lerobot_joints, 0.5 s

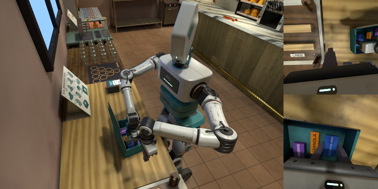R joints 85 -6 -110 71 -88 70 -100, 431 83 18, 0 0 -100, 3 100 0, 51. L joints 109 58 -106 103 -81 88 -138, 454 300 196, 0 0 -100, -3 -100 0, 0. Torso joints 367. Base. Camera 681 703 1008, -34 -69 -64, -90 44 0
{"right_j1.pos": 85.4, "right_j2.pos": -6.5, "right_j3.pos": -110.4, "right_j4.pos": 71.4, "right_j5.pos": -88.1, "right_j6.pos": 70.0, "right_j7.pos": -99.8, "right_grip.pos": 40, "left_j1.pos": 108.6, "left_j2.pos": 57.7, "left_j3.pos": -106.2, "left_j4.pos": 103.2, "left_j5.pos": -80.6, "left_j6.pos": 87.6, "left_j7.pos": -137.9, "left_grip.pos": 0, "t1.pos": 367.0, "forward.pos": 0.0, "left.pos": 0.0, "turn_left.pos": 0.0}

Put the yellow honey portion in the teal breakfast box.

{"right_j1.pos": 87.6, "right_j2.pos": -5.8, "right_j3.pos": -109.1, "right_j4.pos": 73.2, "right_j5.pos": -87.1, "right_j6.pos": 71.4, "right_j7.pos": -99.1, "right_grip.pos": 48, "left_j1.pos": 108.6, "left_j2.pos": 57.7, "left_j3.pos": -106.2, "left_j4.pos": 103.2, "left_j5.pos": -80.6, "left_j6.pos": 87.6, "left_j7.pos": -137.8, "left_grip.pos": 0, "t1.pos": 367.1, "forward.pos": 0.0, "left.pos": 0.0, "turn_left.pos": 0.0}
